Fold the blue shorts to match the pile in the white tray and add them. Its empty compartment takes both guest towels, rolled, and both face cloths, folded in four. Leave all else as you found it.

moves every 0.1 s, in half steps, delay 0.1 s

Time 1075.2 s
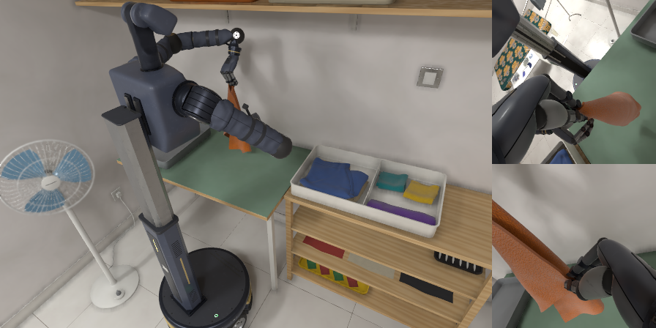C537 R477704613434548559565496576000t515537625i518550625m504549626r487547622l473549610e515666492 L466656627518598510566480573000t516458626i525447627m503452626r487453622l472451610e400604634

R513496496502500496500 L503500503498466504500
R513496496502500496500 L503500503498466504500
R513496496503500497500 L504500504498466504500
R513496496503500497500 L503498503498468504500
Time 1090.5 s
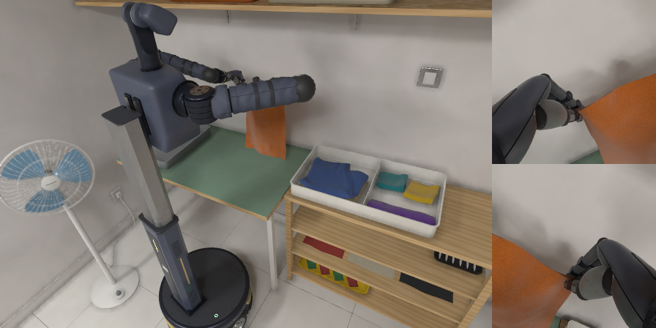C537 R525669611500587549545456578000t515537625i518550625m504549627r487547622l473549610e534612495 L479669641542588523450544426000t515457626i525447626m503451627r487453622l472451610e371623639

L499500499e485564489
R500500500 Le489566485
Le489566483
Le492566480
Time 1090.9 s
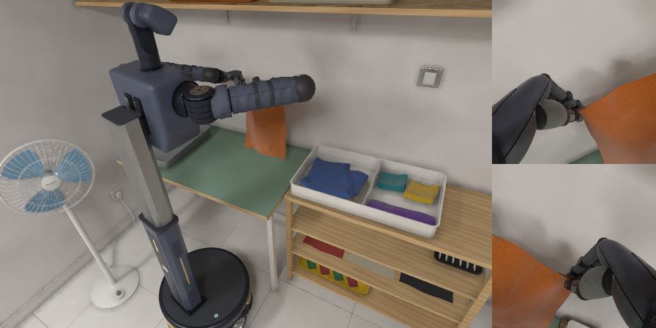C537 R525669611500587549545456578000t515537625i518550625m504549627r487547622l473549610e534612495 L479669641542588523450544426000t515457626i525447626m503451627r487453622l472451610e369634637

Le495566477
Le497566473
Le501566469
Le504568463
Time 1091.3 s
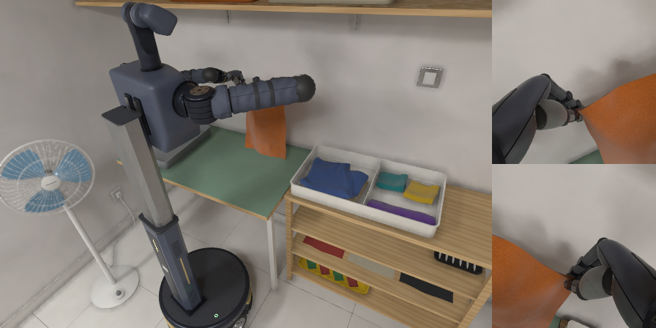C537 R525669611500587549545456578000t515537625i518550625m504549627r487547622l473549610e534612495 L479669641542588523449544426000t515457626i525447626m503451627r487453622l472451610e368648633

L500500500e507568461
Le510566455
Le515566451
Le519564447
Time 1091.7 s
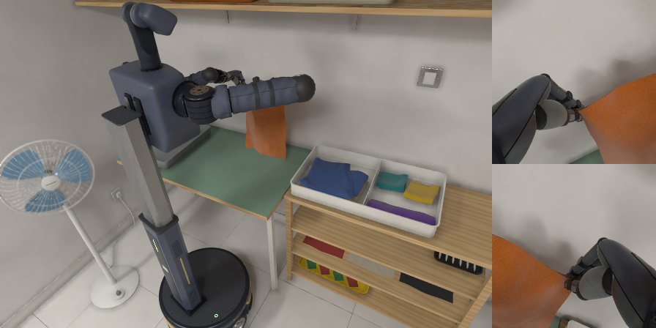C537 R525669611500587549545456578000t515537625i518550625m504549627r487547622l473549610e534612495 L479668641542588523449544426000t515457626i525447626m503451627r487453622l472451610e370662624

Le522558447
hold
hold
hold
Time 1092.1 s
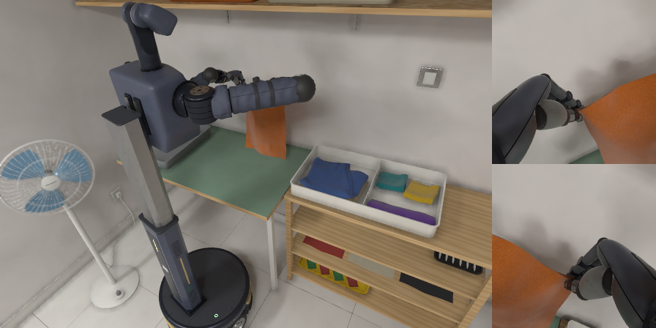C537 R526669611500587549545456578000t515537625i518550625m504549627r487547622l473549610e534612495 L479669641542588523450544426000t515457626i525447626m503451627r487453622l472451610e373673615

hold
hold
hold
hold
Re500530492
